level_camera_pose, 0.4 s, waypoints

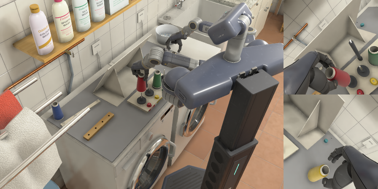R 211 1086 1537, 0 100 0, -90 0 44, 51, tips 15 14 124, 24 80 125, 7 80 126, -10 40 66, -21 39 59. L -1 1009 1175, 0 100 0, 70 0 -72, 33, tips 14 -23 124, 24 -71 126, 6 -71 125, -10 -42 56, -22 -42 51. Base. Camera 1229, 0 70 72, 100 0 0
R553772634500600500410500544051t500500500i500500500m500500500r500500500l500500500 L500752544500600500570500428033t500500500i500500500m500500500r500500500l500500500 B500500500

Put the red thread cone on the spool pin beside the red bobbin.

R552773634500600500410500544051 L500753544500600500570500428018t502486497i499509498m500507498l500500499
